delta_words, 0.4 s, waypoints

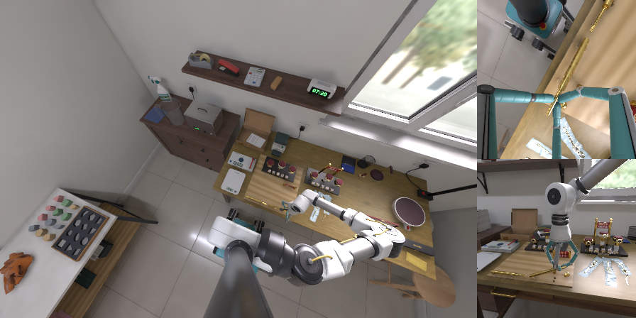R 345 1215 149, 0 100 0, 38 0 92, 6, tips 0 -11 167, 8 5 168, -7 5 167. Base. Camera 1260, 0 90 43, 100 1 0

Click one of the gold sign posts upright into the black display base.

R left 40 up 59 away 17 tipaway 0 close 4t500503499i500498499m500498500 B500500500
